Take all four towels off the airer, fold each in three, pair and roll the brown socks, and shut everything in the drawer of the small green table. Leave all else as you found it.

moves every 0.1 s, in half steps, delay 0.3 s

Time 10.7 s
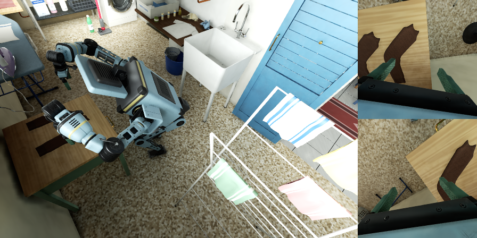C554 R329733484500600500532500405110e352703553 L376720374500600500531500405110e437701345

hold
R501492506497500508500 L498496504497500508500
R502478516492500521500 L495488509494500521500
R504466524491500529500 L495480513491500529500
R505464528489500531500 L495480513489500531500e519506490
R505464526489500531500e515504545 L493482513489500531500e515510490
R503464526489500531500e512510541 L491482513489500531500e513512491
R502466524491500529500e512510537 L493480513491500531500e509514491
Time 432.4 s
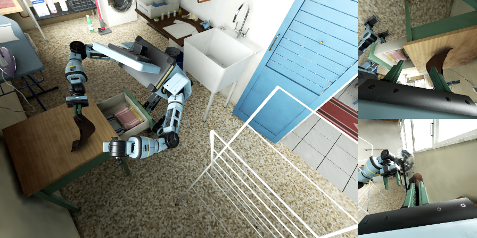C554 R379704398532494405406484470008e345691523 L428729367463579549408474472069e507724374

hold
hold
hold
hold
R500502500
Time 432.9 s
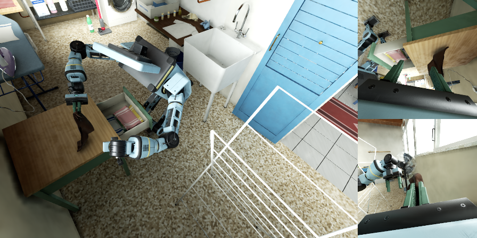C554 R379702399533492406407483469008e344692524 L428729367463579548408474472069e507724374

hold
hold
hold
hold
hold
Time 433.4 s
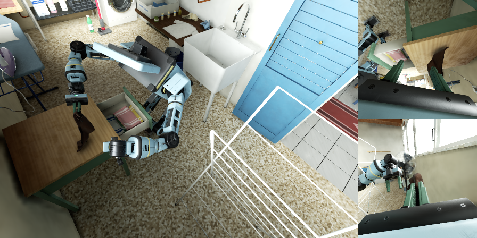C554 R379702399533492406407483469008e344692524 L428729367463579548408474472069e507724374

hold
hold
hold
hold
hold
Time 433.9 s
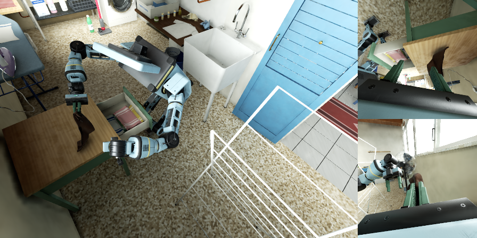C554 R379702399533492406407483469008e344692524 L428729367463579548408474472069e507724374

R500500500498500502500
R500500500493502513500
R500500498487504526500
R500500498485506530500e500496496
R500500498485506530500
R500498500483504532500
R500502500485504532500e500498496
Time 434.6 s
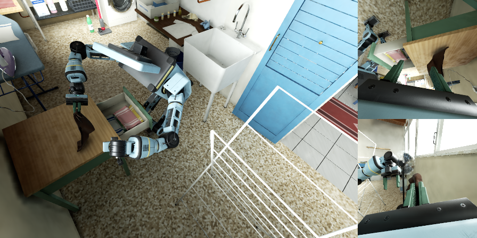C554 R379702399532489406409469472008e344692524 L428729367463579548408474472069e507724374

R500500500485506532500
R502500500485506532500
R500502498485504530500e501498494
R500500498483504530500
R502500500483504532500
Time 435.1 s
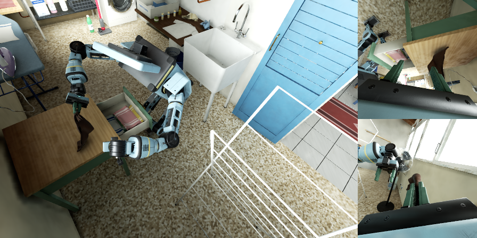C554 R379702399531485406421441483008e345692523 L428729367463579548408474472069e507723374

R500502500485506532500
R500502498487506532500e499494494
R500504498489506531500
R500502498489506531500
R500504500489506531500
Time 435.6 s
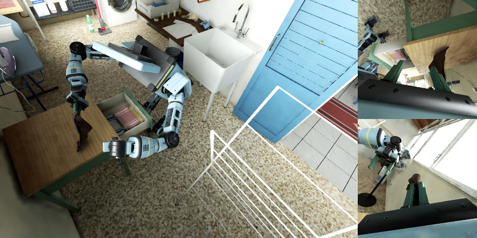C554 R379703398531481407441419497008e345692522 L428729367463579548408474472069e507723374

R500506500489506531500
R500506498489506533500e504494496
R500504498489508533500
R500502500487508532500
R500506500489506531500e503496494
